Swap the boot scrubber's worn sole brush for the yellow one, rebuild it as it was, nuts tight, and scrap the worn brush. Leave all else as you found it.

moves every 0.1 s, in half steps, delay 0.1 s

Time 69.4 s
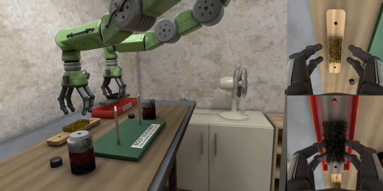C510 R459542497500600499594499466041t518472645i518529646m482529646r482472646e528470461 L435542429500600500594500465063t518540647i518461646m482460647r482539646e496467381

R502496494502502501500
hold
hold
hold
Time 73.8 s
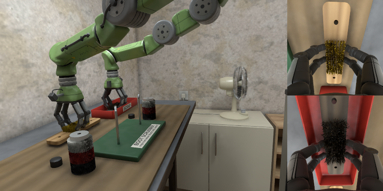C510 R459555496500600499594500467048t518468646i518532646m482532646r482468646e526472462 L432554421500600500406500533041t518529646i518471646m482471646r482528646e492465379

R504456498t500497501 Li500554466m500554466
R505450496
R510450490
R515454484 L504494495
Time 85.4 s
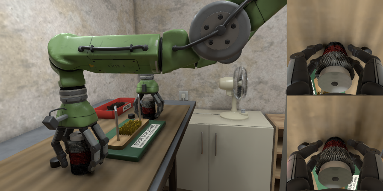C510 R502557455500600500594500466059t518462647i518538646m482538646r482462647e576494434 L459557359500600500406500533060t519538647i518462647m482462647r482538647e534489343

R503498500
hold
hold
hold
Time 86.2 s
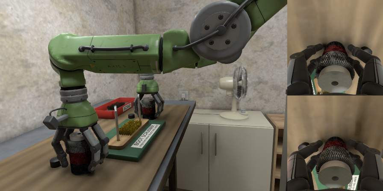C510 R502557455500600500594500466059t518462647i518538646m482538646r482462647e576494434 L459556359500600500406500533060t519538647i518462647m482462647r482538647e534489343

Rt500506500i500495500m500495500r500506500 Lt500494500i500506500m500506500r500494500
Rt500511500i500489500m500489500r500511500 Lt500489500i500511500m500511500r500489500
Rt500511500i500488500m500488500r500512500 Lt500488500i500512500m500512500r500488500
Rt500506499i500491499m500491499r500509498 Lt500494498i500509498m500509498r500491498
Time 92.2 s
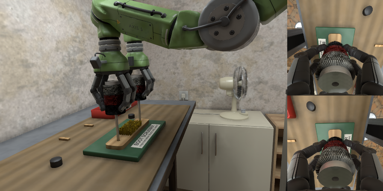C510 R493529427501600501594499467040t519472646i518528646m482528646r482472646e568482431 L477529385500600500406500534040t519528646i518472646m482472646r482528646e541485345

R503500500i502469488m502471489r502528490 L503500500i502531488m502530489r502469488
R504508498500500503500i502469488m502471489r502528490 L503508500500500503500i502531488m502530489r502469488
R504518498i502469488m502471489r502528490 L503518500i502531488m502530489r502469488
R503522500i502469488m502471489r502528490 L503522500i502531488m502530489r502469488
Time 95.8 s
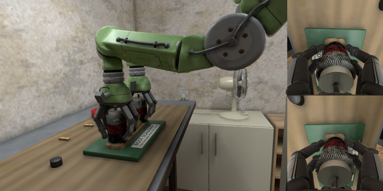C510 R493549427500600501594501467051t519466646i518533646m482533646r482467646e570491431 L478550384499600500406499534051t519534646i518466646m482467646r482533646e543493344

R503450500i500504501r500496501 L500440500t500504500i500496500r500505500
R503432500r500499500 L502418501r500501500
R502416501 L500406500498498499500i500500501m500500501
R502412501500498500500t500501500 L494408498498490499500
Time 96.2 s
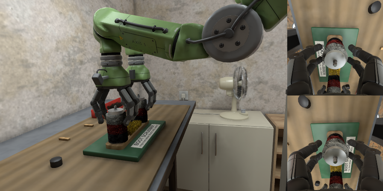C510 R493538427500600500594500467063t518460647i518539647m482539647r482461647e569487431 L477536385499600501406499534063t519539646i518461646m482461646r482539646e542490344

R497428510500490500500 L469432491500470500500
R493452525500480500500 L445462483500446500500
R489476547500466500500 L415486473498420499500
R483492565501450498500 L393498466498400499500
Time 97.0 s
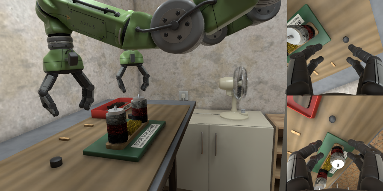C510 R487527447500600499597500525062t518461647i518539647m482539647r482461646e563477435 L446527374501600500426501433063t519539646i518461647m482461647r482539646e519484350

R497578553502422501500 L448572466499390502500
R500582540500430503500 L462584471500396503500
R499570527500446503500 L476574479499414504500
R499550517502462501500 L487554485500438503500
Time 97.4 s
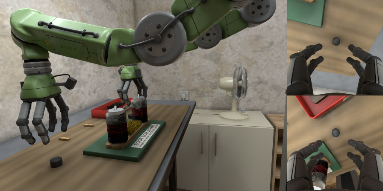C510 R486543458500600499570500571062t518461647i518539647m482539647r482461646e560480438 L435543367501600500495500400063t519539646i518461647m482461647r482539646e510490349

R501526508502480501500 L496530492500466503500
R503508502
L503500500
hold
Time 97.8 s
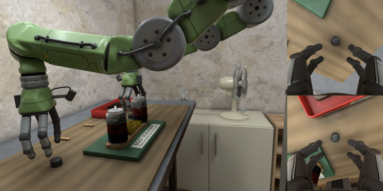C510 R485548460500600500560500580062t518461647i518539647m482539647r482461646e560482439 L434548366500600500517500401063t519539646i518461647m482461647r482539646e509492349

R503502500t500503500i500497500m500497500r500503500 L503502500t500497501i500503500m500503500r500497501
R503518500t500509500i500492500m500492500r500508500 L503518500t500492501i500508500m500508500r500492501
R500534500t500501500i500498500m500498500r500502500 L503534500t500495500i500504499m500503499r500496500
R500538500500498500500t500507498i500489498m500489498r500511498 L503536500t500493498i500511498m500511498r500489498
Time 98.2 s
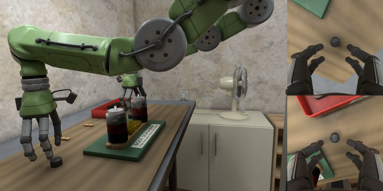C510 R486551460500600500561500579052t518467647i518535647m482535647r482465646e560482439 L434551366500600500516500401053t519534647i518465647m482466647r482535647e509492349

R502532501t500503500i500498500m500498500r500502500 L503532500t500497500i500502500m500502500r500497500
R503526500t500505500i500495500m500495500r500504500e497500500 L503526500t500496500i500504500m500504500r500495500
R503522500t500502500i500496500m500496500r500504500 L503522500t500495499i500508499m500507499r500493499
R503512500t500512497i500482496m500482496r500518496 L503512500t500486496i500522494m500521494r500479494
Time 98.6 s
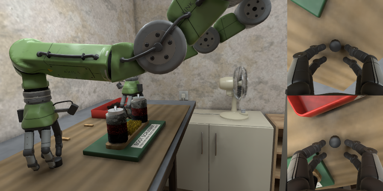C510 R485558460500600500560500580043t518471647i518530646m482530646r482469646e559484439 L434558366500600500516500401043t519529646i518470646m482471646r482529646e510493348

Rt500502500i500499500m500498500r500502500 Lt500499500i500501500m500501500r500498500
Rt500507499i500491498m500491498r500509499 Lt500504502i500494502m500494502r500506502
Rt500495501i500507502m500507502r500493502 L503498500t500505502i500491503
Rt500500501i500501502m500501502r500499502 Lt500499501i500500501m500501501r500499501
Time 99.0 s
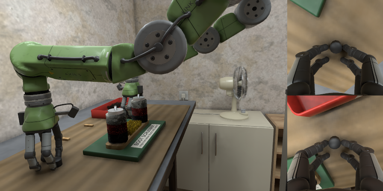C510 R486559460500600500560500580028t518477646i518521645m482520645r482479645e559484439 L434559366500600500516500401036t519527646i518475646m482475646r482524646e510493348

Rt500498501i500503502m500498502r500502502 Lt500492500i500507500m500507500
Rt500499500m500496500r500504500 Lt500489500i500507500m500506500
Rm500494500r500505500 Lt500495500i500505500m500504500r500495500
Rt500508498i500487496m500489496r500511496 Lt500501500i500500499m500504500
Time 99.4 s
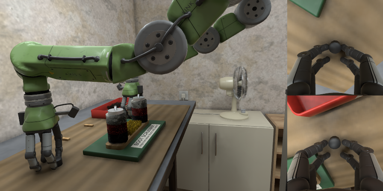C510 R486559460500600500560500580034t518474646i518525647m482520647r482480647e559484439 L434559366500600500516500401026t519520647i518478647m482480646r482521646e510493348

Rt500525491i500465484m500468484r500532484 Lt500498499i500502499m500501500r500499500
Rt500502501i500496500m500500501r500501501 Lt500481493i500524491m500521492r500480492
Rt500512496i500482494m500491497r500509497 Lt500467483i500543476m500539476r500461476
Rt500528487i500462479m500473483r500527483 L503496500t500459473i500554459m500546462r500453462
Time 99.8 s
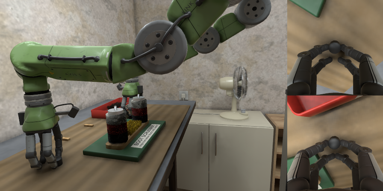C510 R486559460500600500560500580026t518478646i518519646m482508643r482492643e559484439 L434559366500600500516500401023t519518646i518479646m482492642r482508642e510493348

R503488500t500539475i500449460m500458463r500541464 L503486500t500464478i500550466m500532476r500468476
R503474500t500537477i500451462m500462467r500538468 L503474500500496500500t499469482i500546472m500527482r500473482
R505456496500490500500t500537478i500450462m500461468r500539469 L506454499500482500500t499471484i500544474m500524484r500475484
R506440495500476500500t500537478i500448461m500461467r500539468 L512434497500462500500t499472485i500542476m500523486r500476486
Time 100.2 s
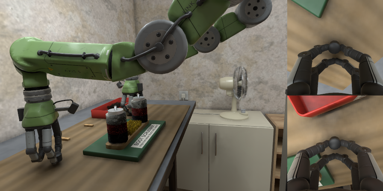C510 R486555460500600500559500580021t518481645i518518646m482504641r482495641e559484439 L434555366500600500519500402021t519516645i518479646m482496640r482505640e510493348

R509418492500464500500i500448460m500460466r500540467 L518410496500440500500r500477486
R512404491500456500500 L524394495500426500500t500473486i500541477m500522486r500477486
R512400484500450500500 L536392502500416500500i500540478m500521487r500478487
R514406475500448500500e505470494 L553406510501412498500t501474487e520474503
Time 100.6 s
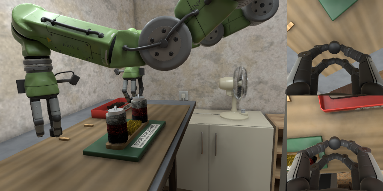C510 R487538458499600500535500594021t518481645i518518646m482504642r482495642e562478438 L438536365499600500560501420021t518516646i518479646m482495640r482505641e512492348

R519426459500448497500e510486490 L571432519500412497500i500539479m500520488r500479488e542472502
R523450444500448497500e514498485 L587458528500418497500t500475487e561476499
R525474431498452499500e521508483 L597482534500424497500r500480488e574490496
R526488427500456500500 L599496538501430498500t499475488i500538480e574496491
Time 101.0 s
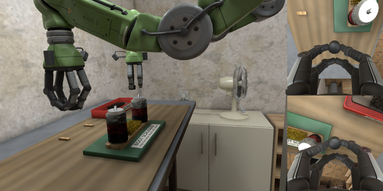C510 R491524449500600500498500600021t518481645i518518646m482504642r482495642e565474436 L453523370499600500595501469021t519517646i518479646m482495641r482505641e521488348

R526502424500460500500 L601504539501432498500e573500490
R524504425498462499500e520512487 L596506538500436497500e565502487
R520504437498468499500 L579506532500448497500e550504488
R515504454498476499500 L555504524501464498500m500519489r500481489
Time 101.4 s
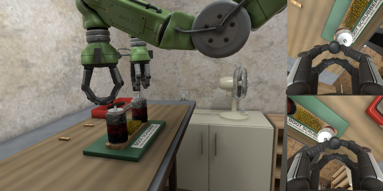C510 R496524433500600500469500595021t518481645i518518646m482504642r482495642e571476432 L474524378499600500599501516022t518517646i518479646m482495641r482505641e537488346

R508502473 L530502513501480498500
Lt500476488i500537481m500518489
R501500498500500500500
R502498501
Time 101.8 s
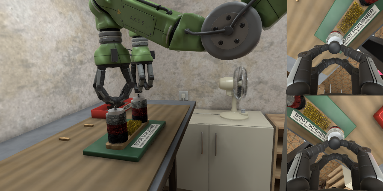C510 R497524428500600500462500593021t518481645i518518646m482504642r482495642e573477431 L479524380500600500596500529022t518517646i518479646m482495641r482505641e542489344

hold
hold
R503502500 L506502499
R502504501 L506504499
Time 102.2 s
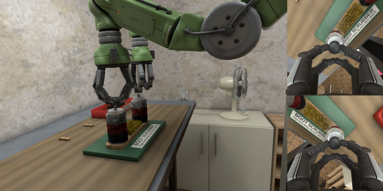C510 R497524429500600500462500593021t518481645i518518646m482504642r482495642e573476431 L479524380500600500596500528022t518517646i518479646m482495641r482505641e542489344

R500506500 L504506501
R500508500 L502508501
R500510500 L502510501
R502510501 L501510498
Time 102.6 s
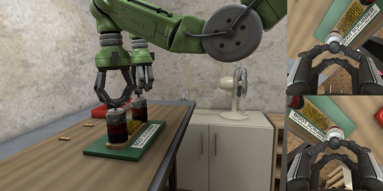C510 R497526429500600500462500593021t518481645i518518646m482504642r482495642e572477432 L479526380500600500596500528022t518517646i518479646m482495641r482505641e542490344

R503510500 L503508500
R503508500500502500500 L503506500500502500500
R502504497499510502500 L501504498500510500500
R504502495500528500500 L498502499500526500500
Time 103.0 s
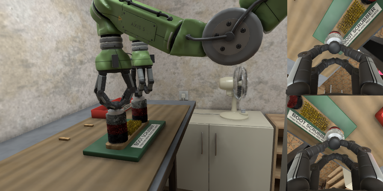C510 R497528429500600500463500593021t518481645i518518645m482504642r482495642e573478432 L479528380500600500596500527022t518517646i518479646m482495641r482505641e542491344

R504502491500564500500 L491502498500564500500i499537481
R504502485498600499500 L487502497500598500500i499537481
R501502483498618499500t501537478i499449460m500461467r500539467 L484502501500614500500i499537480
R496502482498622499500i499448461 L484502505499618502500i499537481
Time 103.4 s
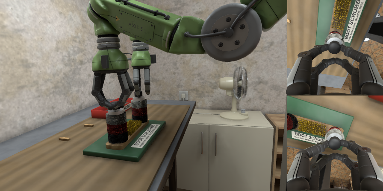C510 R497528426500600500516500599021t518481645i518518645m482504642r482495642e573481431 L477528380500600501597500476022t518517646i518479646m482495641r482505641e541489344

R492500484498622499500i499449460 L486502509499620502500i499537480e491472506
R491500486498622499500i499448460m500460466 L489502511498620499500i498538480m500519489
R487502490499622502500i499448460 L492502514498620499500i498538480
R485500493499622502500i499448460 L495502516500620500500i498537480
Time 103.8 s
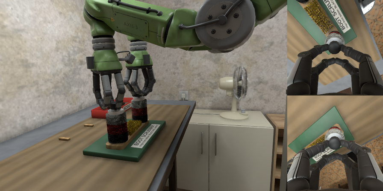C510 R495528423500600500586500550021t518481645i518518645m482504642r482495642e570485431 L474528382500600500545500411021t518517646i518479646m482495641r482505641e539484346

R485500496500622500500i499448460 L499502517500620503500i498537480
R484500501498622499500i499448460r500540467e478508499 L504502518499620502500i498537480
R486500505499620502500i499448460e484504501 L508500516500620500500i498537480
R487500507499620502500i499448460e487502500 L511500516500620500500i498538480
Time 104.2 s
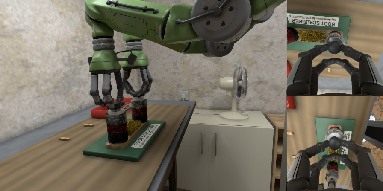C510 R492528423500600500594500465021t518481645i518518645m482504642r482495642e565488430 L473528386500600500461500408021t518517646i518479646m482495641r482505641e538480347

R489500511500622500500i499448460e488504503 L515502514500620500500i498538480
R492500514500622500500i498449461r500539467e490502503 L517502511500618500500i498537480
R495500516500622500500i498449461m500461467e495502504 L518500506500618500500t501475488i498538480e511498496
R499500517500622500500i498449461e499504504 L520500503502618501500i498538480r500480489e512506494
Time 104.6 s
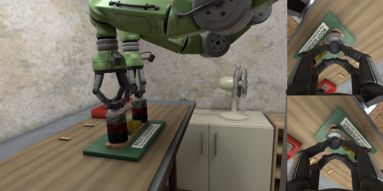C510 R489528425500600500532500405021t518481645i518518645m482504642r482495642e562488430 L476528389500600500405500470021t518517646i518479646m482495641r482505641e539476347

R504500518502622501500t501537479i498449461e502504504 L521500499500618500500i498538480e513508493
R508500516502620501500i498449461e506500505 L519500495500620500500i498537480r500481489e513506493
R512500514500620500500t500536479i498449461r500539468e509498504 L517502491500620500500t499476488i498537481e514504491
R513500513500622500500i498449462m500461468e510500503 L517500488500618500500i498537481m500518489e514504491
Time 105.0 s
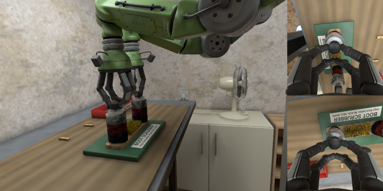C510 R489528429500600500447500415021t519481645i518518645m482504642r482495642e563488431 L479528389500600500415500553021t519517646i518479646m482495641r482505641e542477345

R517500511500622500500i498449462e513502503 L514500485500618500500t499476489i498536482m500518490e513506490
R518500506500622500500i498450462e516502502 L511502483500618500500i498536482e512504491
R519500502500622500500i498449462e516502499 L506500482500618500500i498536482e509502492
R521500499500620500500i498450462e516500499 L503500480500620500500t500477489i498536482r500482490e508504493
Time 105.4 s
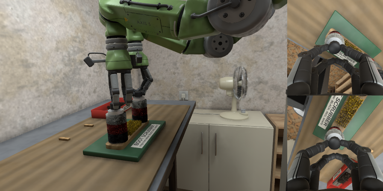C510 R492528431499600500401499487021t518481645i518518645m482504642r482495642e565489432 L482528386499600500485500599021t519517646i518479646m482495641r482505641e545478343

R519500495498620499500i498450463r500538469e513506500 L499500482500620500500i498535482m500517490r500483490e504498495
R516500492498614499500t501536480i498450463m500462468 L496500482500612500500i498535482e502496497
R510500493501574498500i498450463 L497500490500570500500i498535483
R505500496501528498500i498450463m500462469 L500500497500528500500i498535482
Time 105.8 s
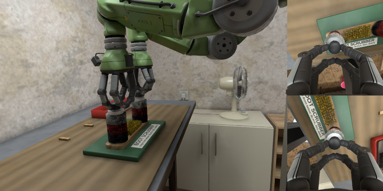C510 R496528430499600500423500564021t518481645i518518645m482504642r482495642e569490432 L481528382500600500561500579022t519517646i518480646m482495641r482505641e546478342

Rt500535480i498450463 Li498535482
Ri498450464r500538470 Li498535482
Rt500528487i499459476m500470479r500530479 Lt500482492i499527488m500513493r500487493
Rt500510497i499484495m500488495r500512495 L501500498500498500500t500494498i499510497m500505498r500495498
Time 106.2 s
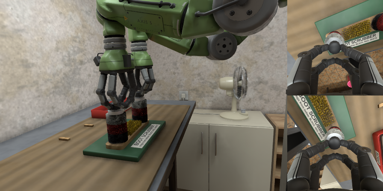C510 R496528430500600500427500568021t519481645i518518645m482504642r482495642e568491432 L481528382500600500565500576022t519517646i518479646m482495641r482505641e546478342

R504500498500498500500t500499500i500500501m500500501r500501500 L500500497t500501500i500500501m500499500r500501500
R504500498500494500500t500499500i500501500m500501500r500499500 L500500497500494500500t500501500i500499500m500499500r500501500
R500502500500484500500t500499499i500501499m500501499r500499499 L503502500498486499500t500501500i500498500m500499500r500501500
R495500504500446500500t500498500i500500499m500501499r500499499 L505500506498448499500t500501500i500498500m500498500r500502500
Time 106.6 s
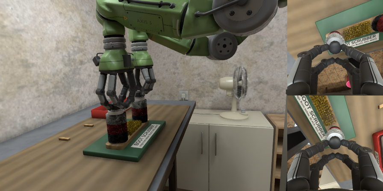C510 R496528430500600500425500566027t519478645i518521647m482507643r482493643e569491432 L481528382500600500563500578026t519520646i518478646m482493642r482508642e546478342

R489498504500406500500t500495500i500503499m500506500r500494500 L506500512500408500500t500504500i500494500m500492501r500508501
R485498503500384500500t500494501i500503500m500514502r500486502 L505498514499386502500t500506500i500494500m500487503r500512503
R483498502500380500500t500496501m500515503r500486503 L505498516500382500500i500496500m500487504r500513504
R484498498500380500500t500499501i500502501m500512503r500489503 L501498518500382500500t500501500i500501500m500490503r500510503
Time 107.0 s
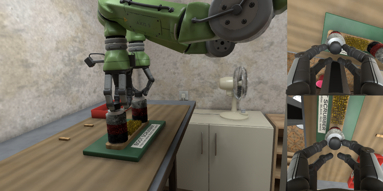C510 R493528431500600500400500504035t519473646i518524646m482516644r482484644e567488432 L482528384500600500502500600037t519525647i518472646m482484644r482516644e545481343

R486498495502380501500t500502501r500494502e491472498 L497498518500384500500i500503500m500494502r500506502
R487498490500380503500r500496501 L492498514500384500500m500496501r500504501
R490498487499380502500m500502500 L489498511500382500500
R492500484500380500500 L488500509500382500500
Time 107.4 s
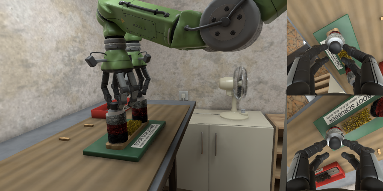C510 R490528430500600500433500426035t519474647i518525647m482524646r482476646e565483432 L480528388500600500426500567035t519525647i518474646m482476646r482524646e542485345

R495498484502380501500m500501500 L485498506499382502500
R499498482502380501500 L484498501499384502500e486504509
R503498482500380500500 L484498498502384501500e488496506
R509498482500382500500 L486500495502384501500e490498503
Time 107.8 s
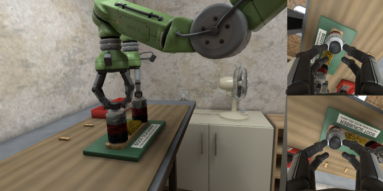C510 R488528426500600500515500401035t519474647i518525647m482525646r482475646e564479431 L477528389500600500401500488035t519525647i518475646m482475646r482525646e538488348

R512498484499382502500 L488498493500382500500e490500503
R515498487500380500500e511494499 L489498489500382500500e492500501
R517500488500380500500e511502499 L491498486500382500500e496502499
R517498491500380500500e516504499 L495498484500382500500e500502497
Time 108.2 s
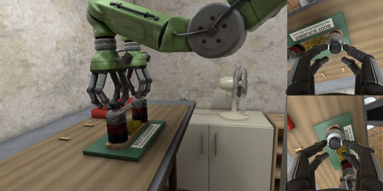C510 R491528423500600500585500448035t519474647i518525647m482525646r482475646e566476430 L474528387500600500444500417035t519525647i518475646m482475646r482525646e537488348

R520498497500380500500e517504501 L498498483500384500500e502500494
R520498500500380500500e516506502 L502498481500384500500e506500492
R521500506500380500500e516506502 L506498482500382500500e509500492
R518498509500380500500e516504502 L511498483500382500500e512500491
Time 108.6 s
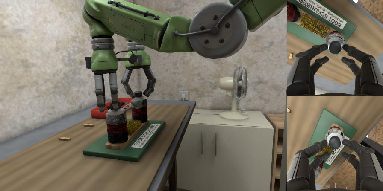C510 R494528423500600500595500532035t519474647i518525647m482525646r482475646e570477430 L473528383500600500526500403035t519525647i518475646m482475646r482525646e537488347

R516500512500380500500e513502503 L512498484500382500500e514496491
R513500513500380500500e510506503 L514500488500382500500e514498491
R509498514500380500500e509504502 L516500492500382500500e513502493
R505498516500380500500e505498504 L519498495500384500500e512508494
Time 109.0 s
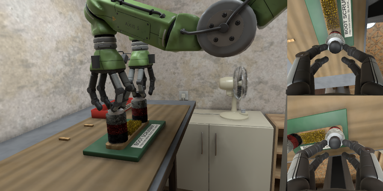C510 R497528425500600500537500593035t519474647i518525647m482525646r482475646e573478431 L476528381500600500590500457035t519525647i518475646m482475646r482525646e540487345

R501498518500388500500 L520498497500392500500e511512496
R501500511500428500500 L513500500500430500500
R502498504500472500500
L503498500500496500500
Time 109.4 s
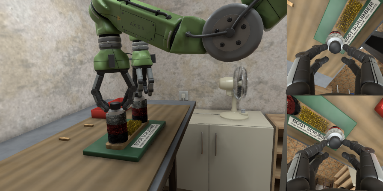C510 R497528428500600500473500596035t519474647i518525647m482525646r482475646e573476431 L478528380500600500598500518035t519525647i518475646m482475646r482525646e542490344

hold
Rt500503500i500497500m500498500r500502500 Lt499497500i500502500m500502500r500497500
Rt500506500i500495500m500496500r500504500 Lt499495500i500505500m500504500r500495500
R501500498499502502500i500495500m500496500r500504500 L501500498500502500500t500495500m500504500
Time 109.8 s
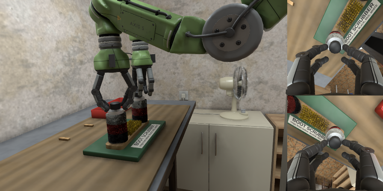C510 R497528428500600500473500596032t519476647i518524647m482524646r482476646e573476431 L478527380500600500598500518032t518524647i518476646m482476646r482524646e542490344

R501500498499504502500t500506500i500495500m500496500r500504500 L500500500500504500500t500495500i500505500m500504500r500495500
R503500500500506500500t500500499i500500499m500496500r500504500 L500500500500506500500t501500500i500499500m500504500r500495500
R502500497500510500500t500500499m500496500r500504500 L500498500500510500500i500499500m500504500
R502500497500522500500t500510497i500488496m500490497r500510497 L498500499500520500500t500483494i500523491m500521492r500480491
